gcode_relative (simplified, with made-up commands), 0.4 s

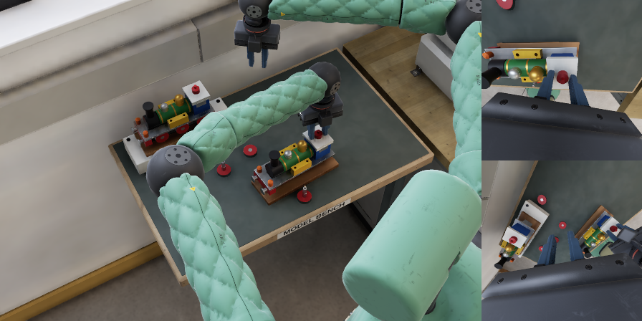R 835 -388 301, 0 0 -100, -80 -59 0, 23. L 636 -422 149, 0 1 -100, -41 -91 -1, 29. Base. Camera -73 438 1552, 45 -37 -81, -68 -74 -4

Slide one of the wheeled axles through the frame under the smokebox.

T2 G91 G1 X0.2 Y0.4 Z0.5 A-0.1 B-0.5 C45.5 S29.4
